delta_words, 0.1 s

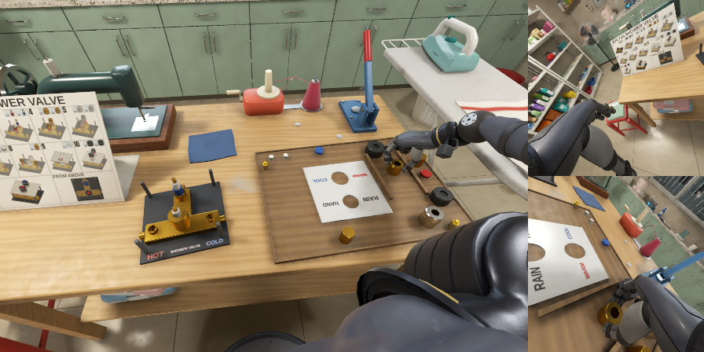R 407 550 511, 0 100 0, -67 0 74, 33, tips 15 19 124, 24 67 125, 6 68 125, -10 40 65, -21 39 59. L -524 281 -102, 0 100 0, 65 0 -76, 96, tips 15 12 123, 21 -106 124, 4 -106 125, -13 -107 122, -28 -104 102. Base. Head -30 50. Camera 594, 0 77 64, 100 0 0

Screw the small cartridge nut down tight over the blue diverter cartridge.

R up 7 ccw 3 close 16t501516497i499495498m500493497r500500497l501500497 L right 0t500500500 B500500500
